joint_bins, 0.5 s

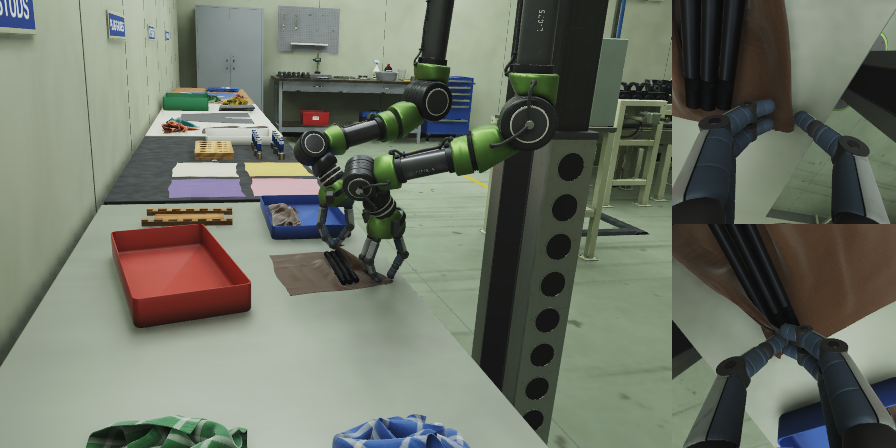R joints -12 -3 80 28 -107 30, 359 -91 861, 5 14 -99, 94 -35 0, 0, tips 0 -6 146, 12 4 147, -12 4 147. L joints -25 -9 82 25 -105 39, 282 77 837, 0 0 -100, -97 -25 0, 22, tips 0 20 145, 12 -18 146, -12 -19 146. Torso joints 830. Base. Camera 668 1257 1316, -22 -93 -29, -98 21 4

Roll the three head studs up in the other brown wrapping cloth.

128 128 128 128 128 128 1 128 128 128 128 128 128 128 128 128 131 131 125 127 127 126 17 128 124 129 128 133 129 128 131 128 128 128 128 128
